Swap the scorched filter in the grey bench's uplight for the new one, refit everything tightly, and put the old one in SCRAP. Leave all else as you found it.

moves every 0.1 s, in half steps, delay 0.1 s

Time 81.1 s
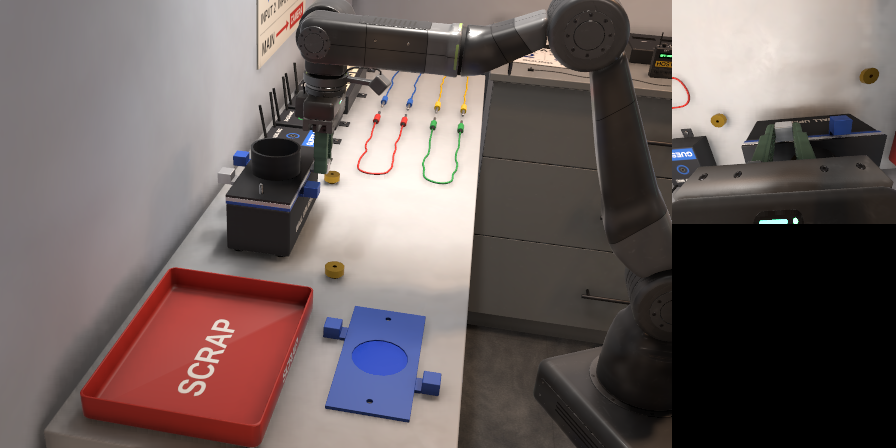C529 R500634541500600500481500402023e586563507

R502496498
R502490500
R502482500
R500472500
R502462498
R502456498
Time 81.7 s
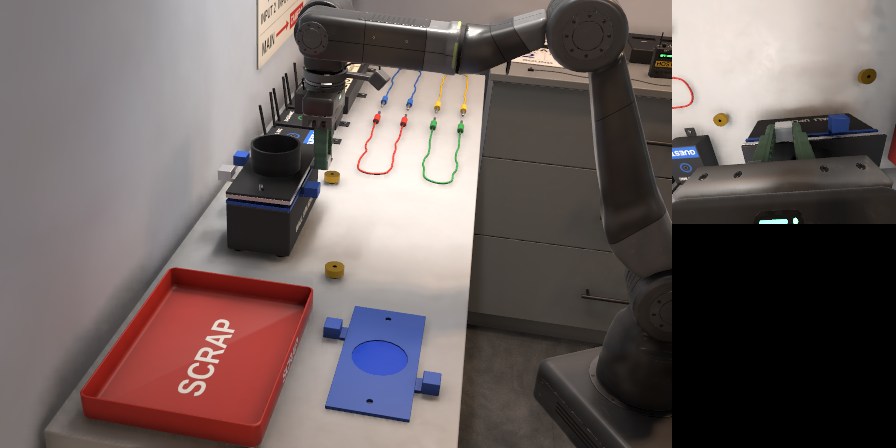C529 R501631541501600500481501402023e586563507

R511458498
R527464500
R553468499
R578470500499500504500
R594472500
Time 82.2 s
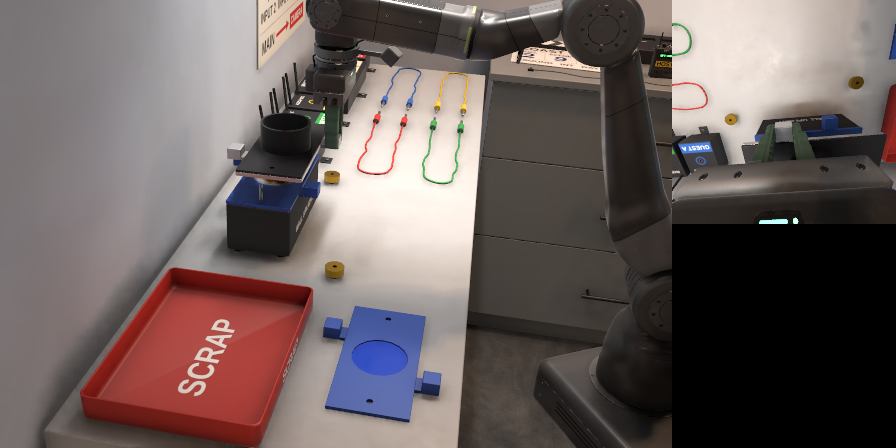C529 R506622541501600500481500402023e592560506

R600474499
R601486497
R600504499
R590528499
R576556498
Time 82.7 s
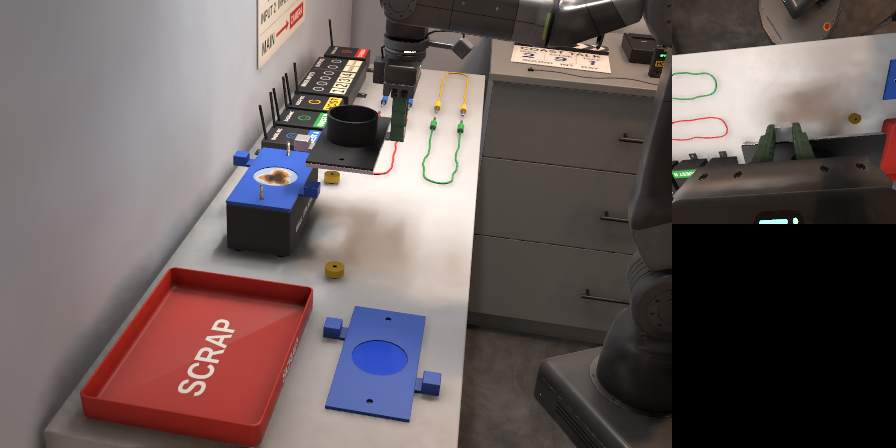C529 R533619541500600500481500402023e616552502

R557578500
R539588500
R525590499
R515590499
R508576500
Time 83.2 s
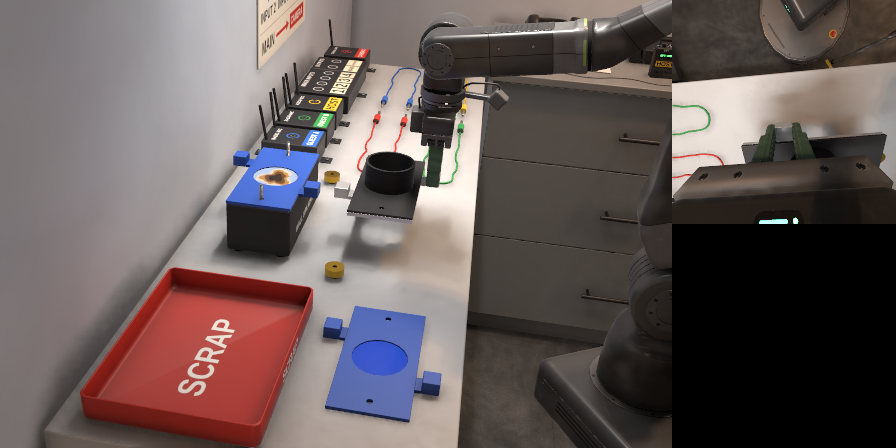C529 R547641541501600500480500402023e624551500

R504556501
R502538500
R500522500
R500512498
hold
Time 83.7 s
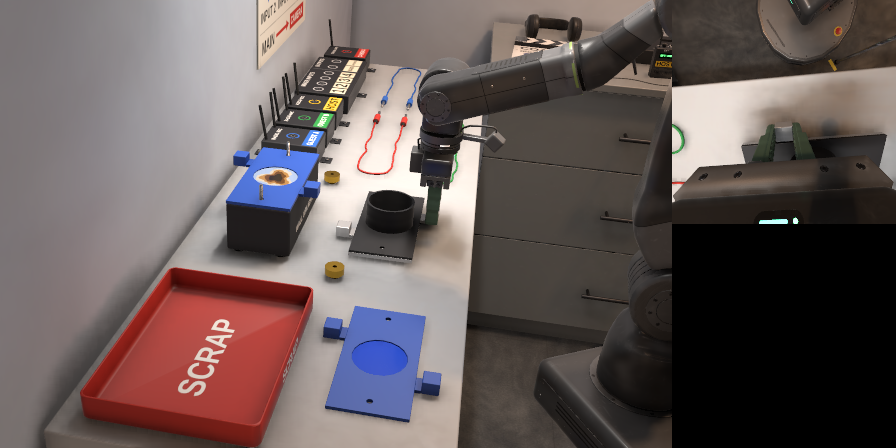C529 R548656541501600500481500402023e618552502

hold
hold
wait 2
R500498502
hold
hold
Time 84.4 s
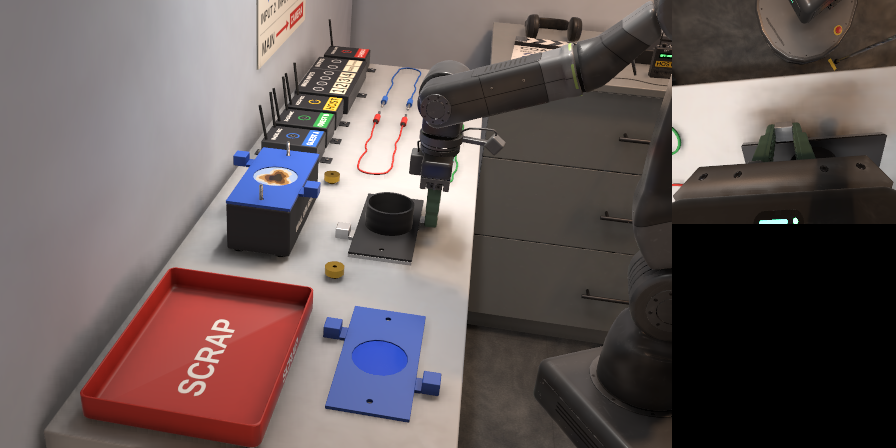C529 R548657541500600500481500402023e618552502

hold
R502502500500500500521
hold
hold
hold
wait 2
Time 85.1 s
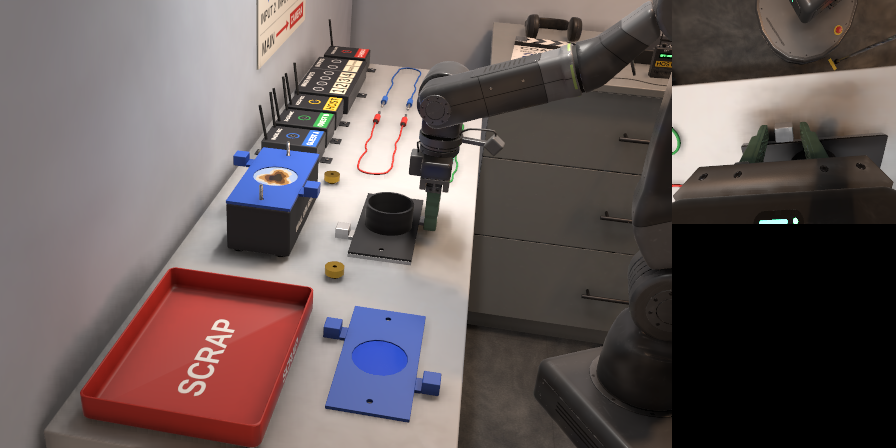C529 R548657541500600500481500402044e618552502

R500492500
R502480500
R500464498
R498446498
R493428496
R483414494
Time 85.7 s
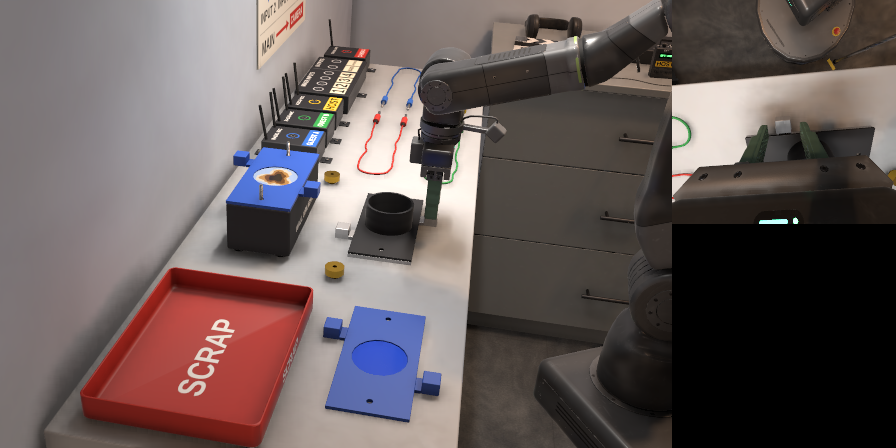C529 R547650540500600500481500402044e621552501

R468412487
R453416482
R438430476
R422450471
R413468467
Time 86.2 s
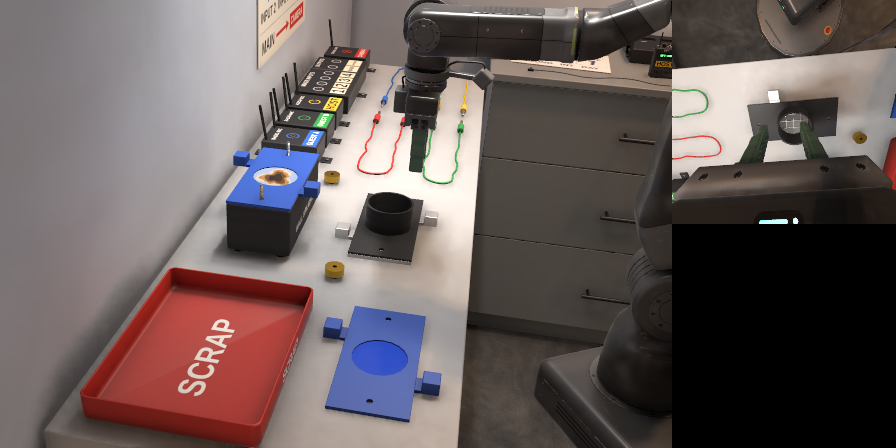C529 R537627537500600500481500402044e620552500

R410484464
R408496464
R408506464
R413512467
R422514471
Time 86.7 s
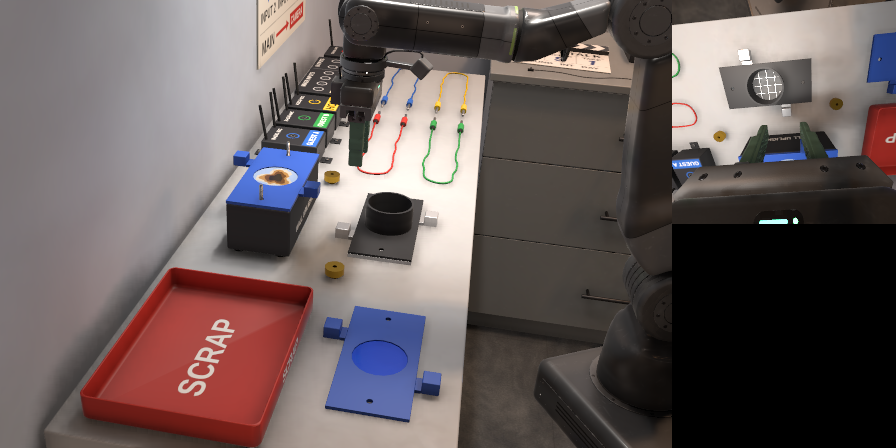C529 R511623527500600500481500402044e600556501

R440512477
R461510483
R479504491
R493500496
hold
